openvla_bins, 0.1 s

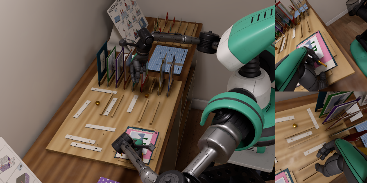R -6 -54 1649, 2 99 11, -29 -10 95, 15, tips 15 32 125, 24 62 125, 7 62 126, -10 40 66, -21 39 60. L 4 285 1469, 10 81 57, -25 58 -78, 12, tips 18 -27 107, 17 -64 108, 6 -45 63, -10 -43 56, -22 -42 51. Base. Camera 1923, 0 -80 -60

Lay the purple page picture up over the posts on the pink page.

123 117 132 135 116 124 41 128 128 128 128 128 128 128 128 128 128 128 128 128 128 128 128 126 127 128 128 128 51 128 128 128 128 128 128 128 128 129 128 128 130 128 129 130 128 128 128
